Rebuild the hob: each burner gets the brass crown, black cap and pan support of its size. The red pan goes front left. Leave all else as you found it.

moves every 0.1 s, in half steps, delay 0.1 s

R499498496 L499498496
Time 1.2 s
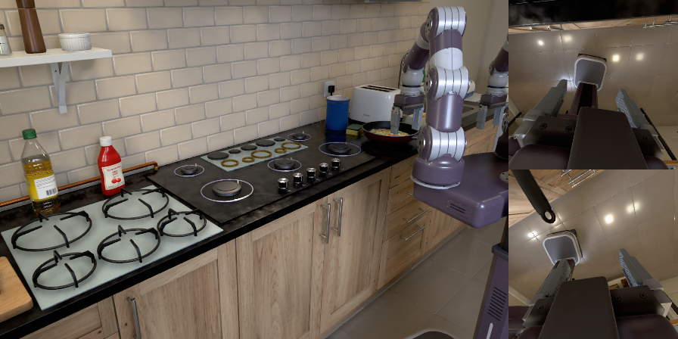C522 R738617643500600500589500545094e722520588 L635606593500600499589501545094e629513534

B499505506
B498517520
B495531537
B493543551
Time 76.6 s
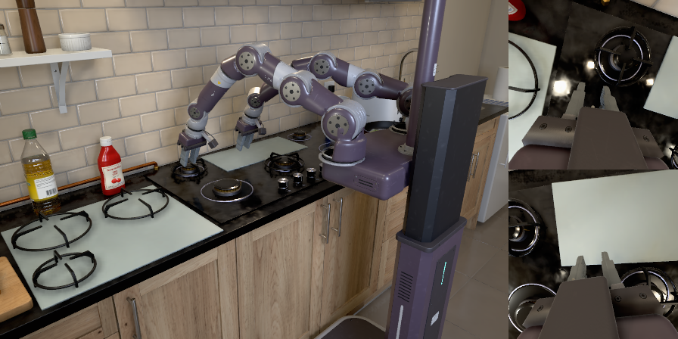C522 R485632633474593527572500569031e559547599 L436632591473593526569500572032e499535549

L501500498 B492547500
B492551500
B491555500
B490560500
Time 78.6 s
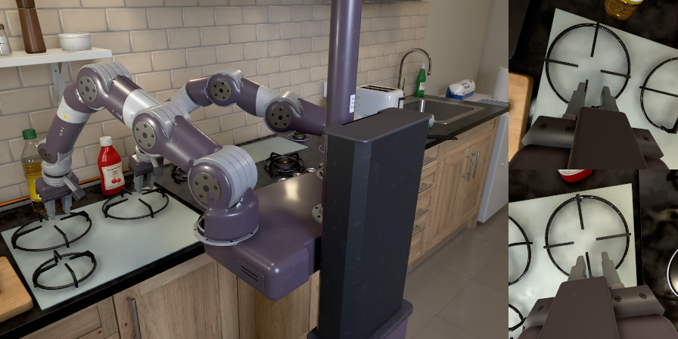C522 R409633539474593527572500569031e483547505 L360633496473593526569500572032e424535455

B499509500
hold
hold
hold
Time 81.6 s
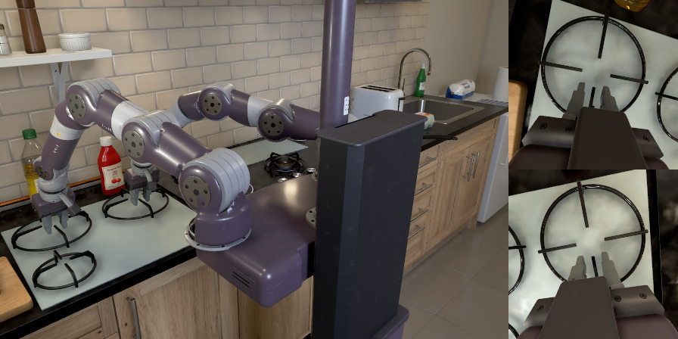C522 R406643538475593528574500567031e478555503 L357643496474593527570500571032e418543455

R502498499500500500468 L502498499500500500468
hold
R504498499
hold
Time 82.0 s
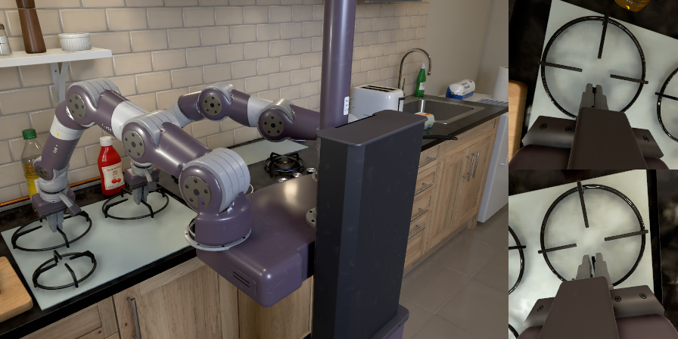C522 R406643538476593528574500567005e478555503 L357644497474593527570500571005e418544454

R504496499 L504494499
R504482499 L504484499
R506462500 L504466499
R512432507501502504500 L509436502
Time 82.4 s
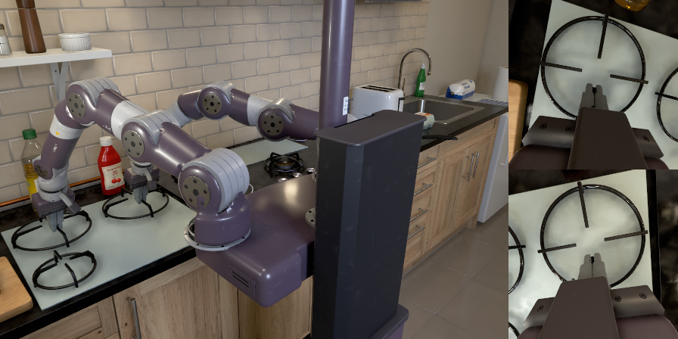C522 R406641538476593527574499567006e478554503 L357643496474593526570500571006e418543454

R531414515 L522418505501502504500
R557432528501498502500 L553426511501500504500
R578466543502494499500 L581452518502498501500
R591486554502494499500 L595476524
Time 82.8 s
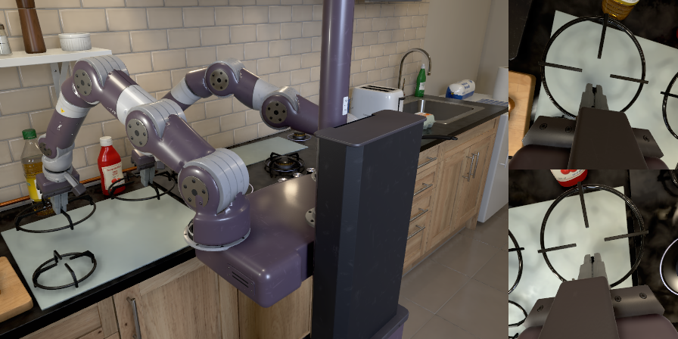C522 R415628543475593527573500568006e484540505 L365629498473593526570500571006e424532453

R592492556500496500500 L596490526
R594494556500498500500 L598494526
R593494554 L599494523
R594494551 L601494523500504500500
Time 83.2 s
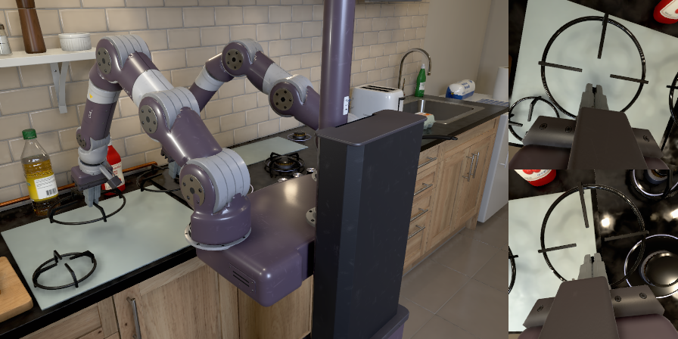C522 R434628556474593526571501571006e494529512 L386627504473593526570500572006e435522457

R595492553502500499500 L602494525
R595494555 L602494525502506499500
R593494554 L600496525502506499500
R593494554 L592496521502506499500
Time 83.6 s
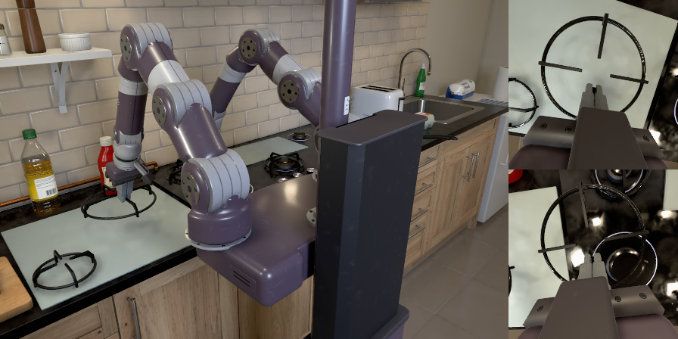C522 R455627568474593526570500571006e505523520 L407627509474593527572500569006e446517461

R593494554502504501500 L579496518502506499500
R592494552 L559498511
R593494554502504499500 L535498505502504499500
R593494554 L515496500
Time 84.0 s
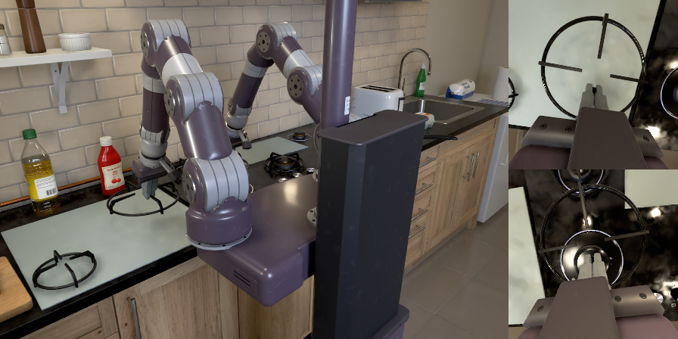C522 R476627580474593526572500570006e516520527 L422627513475593527574500567006e456516463

R593496554500504500500 L504496499501500502500
R593496554502504501500
R591494552502504501500 L501492498502500501500
R592492552
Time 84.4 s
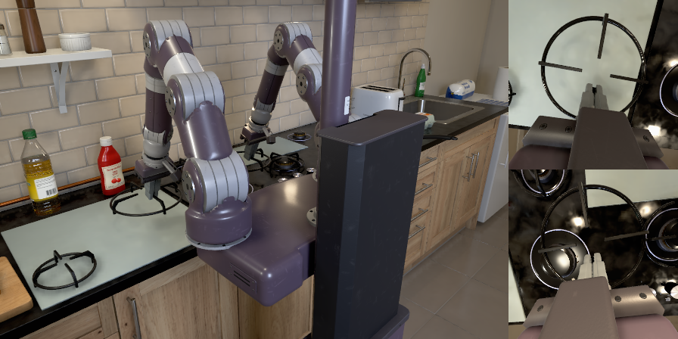C522 R496627593475593527573500568006e527521534 L423627513475593527575500566006e457516463

R592494552502504499500
R591494554
R589494553
R591492552502502501500
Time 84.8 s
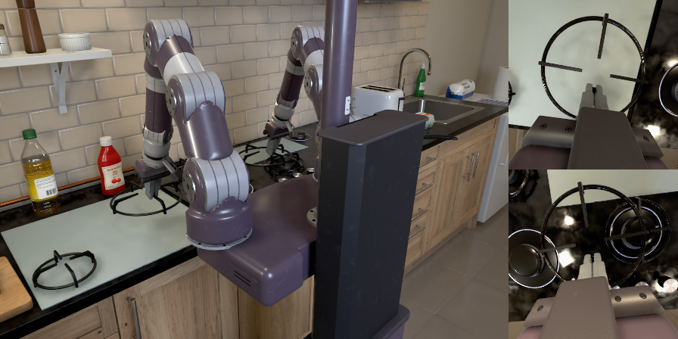C522 R517627605475593526574501567006e539523541 L423627513475593528575500566006e457516462

R588492551
R584492550
R573494543
R553494529
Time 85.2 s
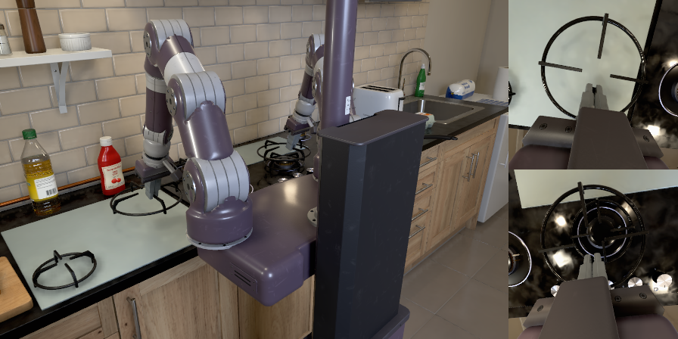C522 R536627617475593526574501567006e550529546 L423627513475593528575500566006e457516462

R531494517
R514492505
hold
hold
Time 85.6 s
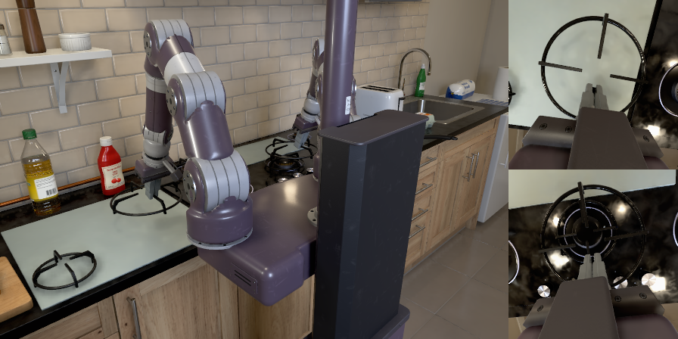C522 R543627621476593527575500566006e555532548 L423627513475593528575500567006e457516462

R499494496502498501500
R499494498
R499494498502500501500
hold
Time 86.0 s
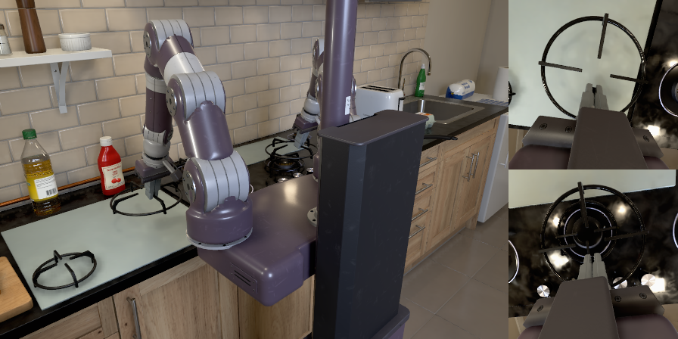C522 R542627621475593527574500567006e555532548 L423627513475593528575500567006e457516462

hold
hold
R498492494 L499494496
R496492493 L497494495
hold
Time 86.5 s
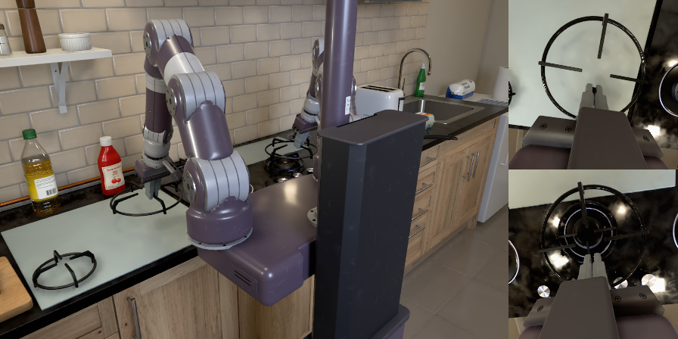C522 R542627621475593528574500567006e555532548 L423627513475593528575500566006e457516462

hold
hold
hold
B500495500
B500486499
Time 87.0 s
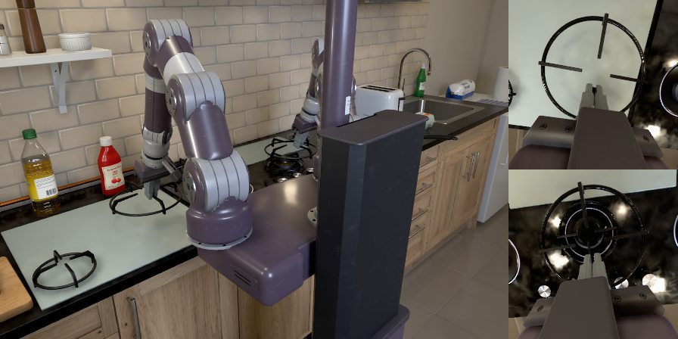C522 R542627620475593527574500567006e554532548 L423627513475593528575500567006e456516462

B500475499
B500465499
B501456498
B501449497
